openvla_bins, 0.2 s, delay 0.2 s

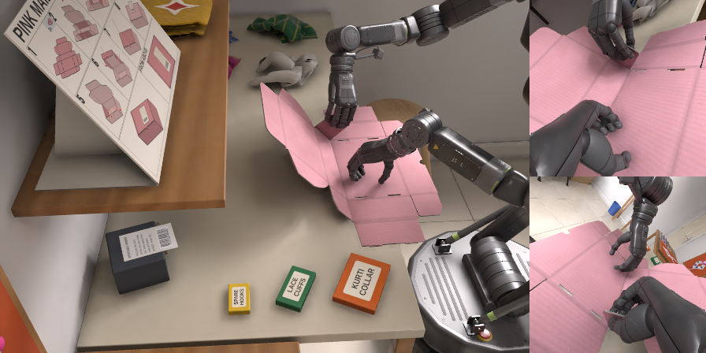R 212 -147 1505, -12 76 64, 12 65 -75, 0, tips 15 37 124, 21 52 125, 4 52 125, -13 52 122, -28 51 109. L 274 -2 1404, 2 75 66, 86 32 -39, 40, tips 15 -20 124, 21 -73 125, 4 -76 125, -13 -77 121, -28 -80 109. Base. Camera 1750, -2 -75 -66

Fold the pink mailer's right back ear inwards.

128 128 128 128 128 128 1 128 127 128 128 128 128 129 127 128 128 128 128 128 127 128 128 128 128 128 128 128 116 128 128 128 128 128 128 128 128 128 128 128 128 128 128 128 128 128 128
